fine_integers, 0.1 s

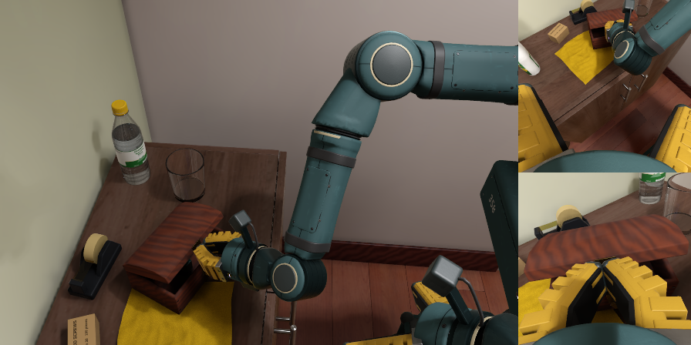R 680 3 899, 83 -42 -37, -45 -89 0, 0. L 423 229 1120, 66 -46 -60, -66 -74 -15, 87. Camera 527 502 1628, 8 -69 -72, -99 -12 0
68028,288,89873,23352,-5552,15923,0,42328,22943,112029,24402,-10414,13005,8697

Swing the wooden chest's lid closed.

67456,553,88467,22981,-5500,16395,0,42358,22924,112015,24402,-10415,13003,8702
